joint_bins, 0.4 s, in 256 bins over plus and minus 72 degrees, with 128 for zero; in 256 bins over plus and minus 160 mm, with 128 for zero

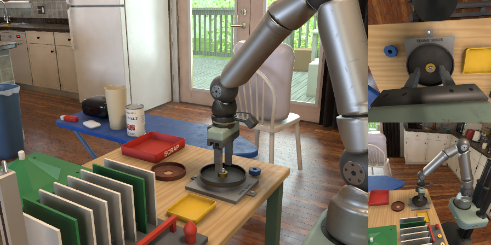R joints 22 15 13 126 -5 40 -8, 424 -71 69, 0 0 -100, -4 100 0, 50. Torso joints 364. Base. Camera -58 817 533, 54 -78 -32, -83 -56 -2

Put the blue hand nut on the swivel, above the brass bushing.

150 125 131 129 128 130 58 115 128 128 128 128
